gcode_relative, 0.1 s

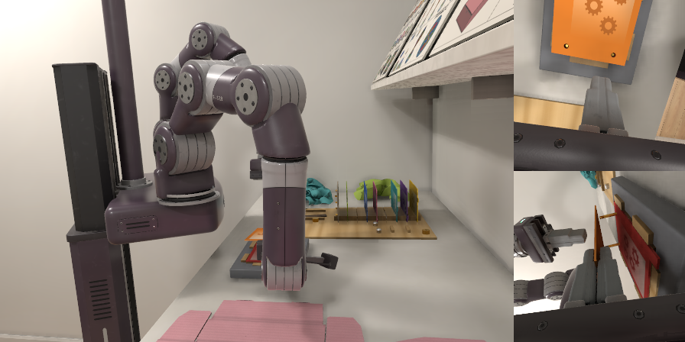R 241 -232 72, 26 96 -11, -5 -10 -99, 6. L 264 -84 100, -11 -23 -97, -91 42 0, 0. Base. Camera 13 -1036 356, 22 96 -16, 97 -24 -6

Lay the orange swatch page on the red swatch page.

T1 G91 G1 X0.0 Y0.0 Z-2.7 A0.0 B0.0 C0.0 S0.0
